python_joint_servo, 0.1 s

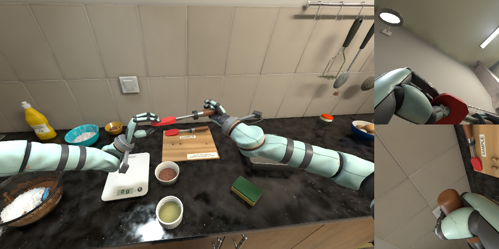R joints 54 61 -54 114 -20 -33 -75, 573 -128 332, 56 43 71, 64 32 -70, 0, tips 10 53 91, 18 34 60, 4 31 58. L joints 86 52 -110 94 57 91 -1, 506 46 287, 21 -98 5, -23 -9 -97, 0, tips 14 -30 104, 17 -43 104, 2 -42 104. Torso joints 328. Base. Head -6 33. Camera 109 -9 563, 80 -8 -59, -10 -100 0
right.servo_j([0.942, 1.069, -0.937, 1.993, -0.353, -0.571, -1.311])
right.gripper.move(0.000)
right.move_thumb(0.010, 0.053, 0.091)
right.move_index(0.018, 0.034, 0.060)
right.move_middle(0.004, 0.031, 0.058)
left.servo_j([1.500, 0.906, -1.911, 1.632, 0.997, 1.596, -0.019])
left.gripper.move(0.000)
left.move_thumb(0.014, -0.030, 0.104)
left.move_index(0.017, -0.043, 0.104)
left.move_middle(0.002, -0.042, 0.104)
torso.move(0.328)
base.move(0.000, 0.000, 0.000)
head.move(-0.098, 0.581)

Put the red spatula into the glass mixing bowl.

right.servo_j([0.933, 1.065, -0.932, 1.990, -0.362, -0.561, -1.305])
right.move_thumb(0.013, 0.075, 0.071)
right.move_index(0.017, 0.033, 0.055)
right.move_middle(0.004, 0.032, 0.056)
left.servo_j([1.465, 0.853, -1.846, 1.424, 0.646, 1.717, -0.233])
left.move_thumb(0.018, -0.067, 0.081)
left.move_index(0.016, -0.018, 0.088)
left.move_middle(0.004, -0.030, 0.097)
torso.move(0.330)
head.move(-0.097, 0.580)
